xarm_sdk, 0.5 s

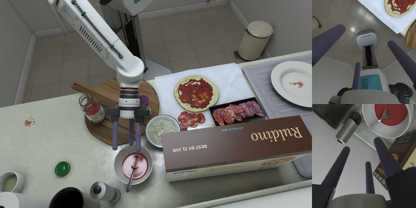R 592 -723 184, 42 -73 -54, -27 47 -84, 70. L 544 -48 342, 0 0 -100, 0 -100 0, 116. Camera 812 -807 777, -34 38 -86, 82 57 -7
right.set_servo_cartesian([592.0, -723.4, 184.0, -122.9, 0.2, -150.1])
right.set_gripper_position(511)
left.set_servo_cartesian([544.4, -48.0, 342.2, -179.9, 0.1, 0.0])
left.set_gripper_position(850)

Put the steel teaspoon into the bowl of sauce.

finish()
